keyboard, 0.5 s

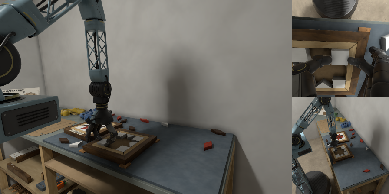R -235 369 809, -2 100 1, -84 -3 54, 42, tips 0 -35 158, 30 94 176, 0 30 161, -30 95 176. Base. Camera 420, -1 17 98, 100 4 0

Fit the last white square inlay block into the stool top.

> a1 f5 thumb 0 -7 4 middle 0 13 4
